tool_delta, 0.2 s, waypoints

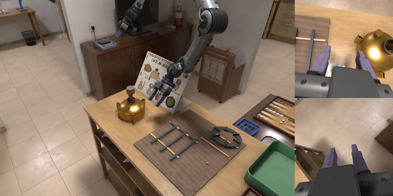R -259 541 1623, -64 76 -4, -7 0 100, 36. L 21 687 907, -56 74 -37, -56 -1 83, 60. Base. Camera 854, -1 59 81, 100 2 0

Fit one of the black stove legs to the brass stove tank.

R500500500 L471461513504502496500
